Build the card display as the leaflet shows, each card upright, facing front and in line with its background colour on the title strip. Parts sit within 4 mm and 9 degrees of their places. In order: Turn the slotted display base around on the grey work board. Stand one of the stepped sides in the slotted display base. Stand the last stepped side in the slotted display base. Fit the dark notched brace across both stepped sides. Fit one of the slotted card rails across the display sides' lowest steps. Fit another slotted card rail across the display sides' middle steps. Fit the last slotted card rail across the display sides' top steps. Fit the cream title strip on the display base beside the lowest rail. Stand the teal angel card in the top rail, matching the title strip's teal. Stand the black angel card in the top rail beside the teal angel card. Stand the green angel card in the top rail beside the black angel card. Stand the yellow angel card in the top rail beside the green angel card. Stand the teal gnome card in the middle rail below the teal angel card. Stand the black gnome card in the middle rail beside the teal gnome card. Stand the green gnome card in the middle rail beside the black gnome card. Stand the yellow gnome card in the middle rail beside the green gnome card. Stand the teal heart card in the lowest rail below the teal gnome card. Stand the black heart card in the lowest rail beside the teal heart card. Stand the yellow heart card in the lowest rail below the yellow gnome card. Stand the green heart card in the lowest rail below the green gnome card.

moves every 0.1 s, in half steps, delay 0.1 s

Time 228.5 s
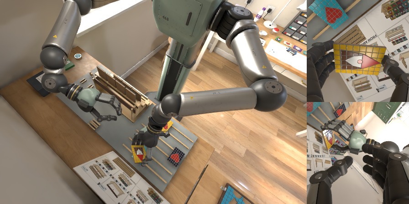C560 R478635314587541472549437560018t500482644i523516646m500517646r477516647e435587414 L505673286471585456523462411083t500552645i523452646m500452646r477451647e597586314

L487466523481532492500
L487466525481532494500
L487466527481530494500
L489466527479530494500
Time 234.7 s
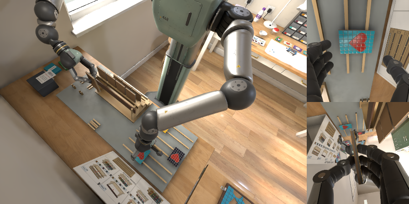C560 R443641362567559454561493579001t500488643i523506646m500507646r477508645e415575467 L507699293494600493436491424095t500557645i523444646m500444647r477445647e577590316

R506494607482496520500e513502616 L507534489511496491500
R514496606484496518500e521510611 L507514495
R523498599484496516500
R528514590484496514500
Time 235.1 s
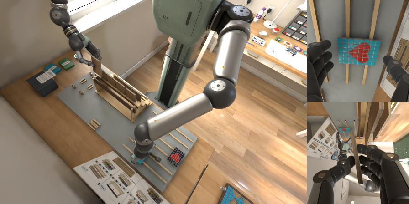C560 R445641385559561447559513580001t500488643i523506646m500507646r477508645e418577495 L508705291500600501438501422095t500557645i523444646m500444647r477445647e567597319

R526532575486496513500
R521560559491498509500
R517580542495498507500
R516592532495498506500
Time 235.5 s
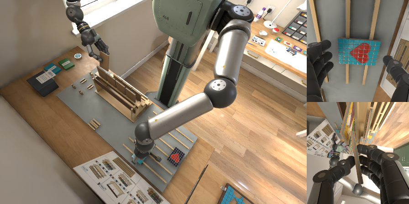C560 R449651400554561442556526579001t500488643i523506646m500507646r477508645e425586515 L508705291500600500438500422095t500557645i523444646m500444647r477445647e567597319

R515590528496500504500
R512582521498500504500
R509568513498500504500t500522489r500487494
R507544505e490508481
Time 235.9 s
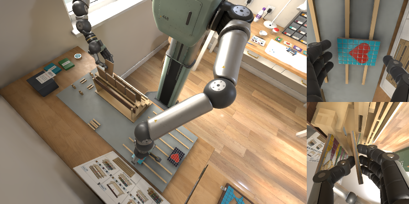C560 R451670405553561441554530579001t500488643i523506646m500507646r477508645e426588516 L508705291500600500438500422095t500557645i523444646m500444647r477445647e567597319

R504524500e494508485
R504508498e495504489
Re497500492
R504498500
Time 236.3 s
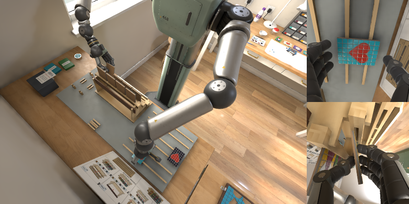C560 R452676405552561441554530579001t500488644i523506646m500507646r477507645e425590513 L508705291500600500438500422095t500557645i523444646m500444647r477445647e567597319

hold
R502498500
hold
R504498498 L504500498
R504496496 L506500499
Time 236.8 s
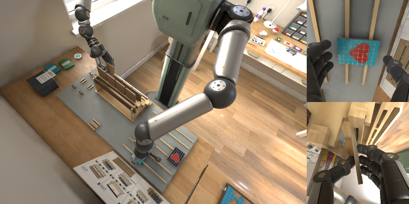C560 R452676405552561441554530578001t500488644i523506646m500507646r477507645e425590513 L508705291500600500438500422095t500557645i523444646m500444647r477445647e567597319

hold
L504500500
hold
hold
R506502503502498500500 L502504500
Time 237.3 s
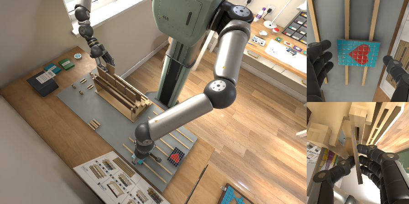C560 R452676405552561441554530579001t500488644i523506646m500507646r477507645e425590513 L508706290500600500438500422095t500557645i523444646m500444647r477445647e567597319

R507506505506494499500 L502512502502500498500
R508510503 L504524502
R504508500 L502528500
R503506506 L504524500500498500500
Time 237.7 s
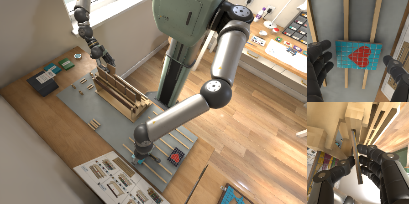C560 R453677405554562444552528581001t500488644i523506646m500507646r477507645e423590511 L508710290501600501438502422095t500557645i523444646m500444647r477445647e565599320

R501500510502498500500 L504512502t500498500i500502500m500502500r500502500
R502498504512498499500 L504506502t500495500i500505500m500505500r500505500
R501498492522498499500 L502504502t500495500i500505500m500505500
R502502486522504501500i500488495r500486493 Li500505500m500505500r500505500
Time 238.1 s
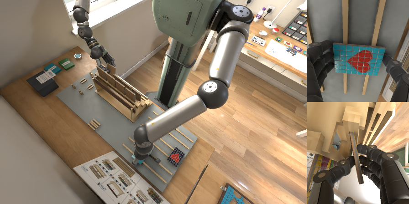C560 R452678406555565448552523583001t500488644i523506646m500506646r477508645e423589510 L508712291501600501438502421090t500555645i523447646m500447646r477447647e564602321

R502504486516510502500 Lt500497500i500505500m500505500r500505500
R503506494 Lt500502500i500505500m500505500r500501500
Lt500496501i500503500m500503500r500503500
Lt500483500i500508500m500508500r500509500
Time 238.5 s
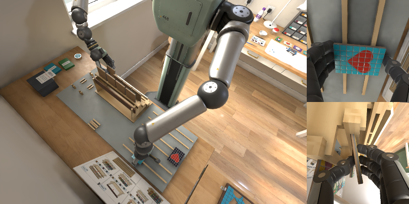C560 R452679404553570452555515582001t500488644i523506646m500506646r477507645e421589504 L508713290501600501438501421087t500555644i523451646m500450646r477450646e564602321

Lt500470498i500513500m500513500r500515500
Lt500468497i500515500m500515500r500515500
L506500503t500466496i500518499m500518499r500518499
R504498500500502502500t500517492i500490495m500489494r500490495 L506498503
R502504496496512502500t500506498i500497499m500496499r500497499 L504488502500500500500r500518499
